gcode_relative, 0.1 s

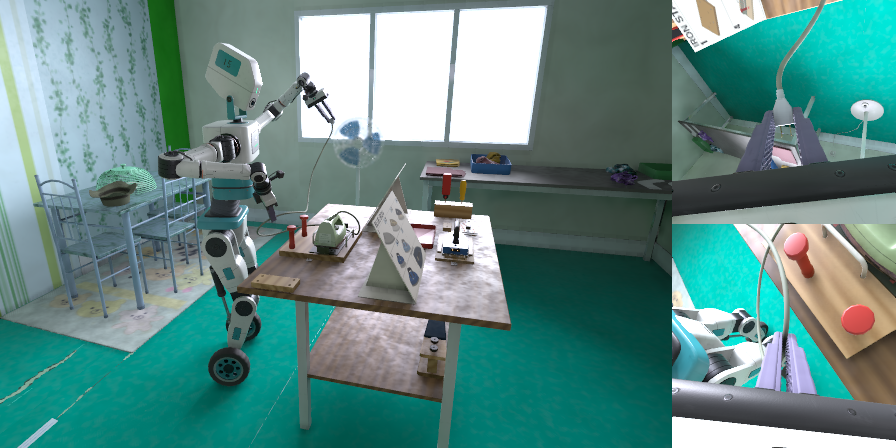R 252 -326 144, 10 53 -84, 46 -77 -43, 7. L 507 405 482, 56 21 -80, -80 40 -46, 26. Base. Camera 479 -2008 679, 2 95 -32, 100 -2 0

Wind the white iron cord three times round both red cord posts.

T1 G91 G1 X-0.7 Y-21.3 Z-0.4 A-2.7 B-6.0 C0.6 S0.0
T2 G91 G1 X0.0 Y0.0 Z0.0 A0.0 B0.0 C0.0 S16.6
